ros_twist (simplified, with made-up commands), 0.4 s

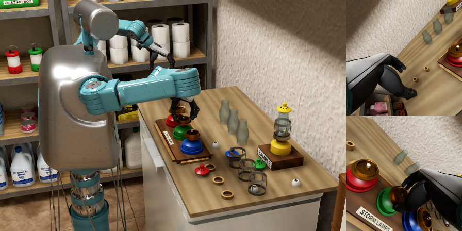R 429 -36 122, 0 -1 -100, 100 2 0, 55, tips 15 11 125, 21 81 126, 4 81 125. L 415 280 220, 0 0 -100, -100 9 0, 68, tips 15 -5 125, 21 -88 126, 4 -88 125. Base. Camera -38 -1675 957, 22 87 -44, 97 -26 -2

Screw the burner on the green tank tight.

right_twist: {linear: {x: -0.005, y: 0.000, z: -0.001}, angular: {x: 0.01, y: 0.02, z: 1.82}}
right_gripper: {position: 0.061}
right_thumb: {thumb_x: 0.000, thumb_y: 0.003, thumb_z: 0.000}
right_index: {index_x: 0.000, index_y: 0.002, index_z: 0.000}
right_middle: {middle_x: 0.000, middle_y: -0.003, middle_z: 0.001}
left_twist: {linear: {x: 0.000, y: 0.000, z: 0.000}, angular: {x: 0.00, y: 0.00, z: 0.00}}
left_gripper: {position: 0.068}
left_thumb: {thumb_x: 0.000, thumb_y: 0.000, thumb_z: 0.000}
left_index: {index_x: 0.000, index_y: 0.000, index_z: 0.000}
left_middle: {middle_x: 0.000, middle_y: 0.000, middle_z: 0.000}
cmd_vel: {linear: {x: 0.000, y: 0.000}, angular: {z: 0.000}}
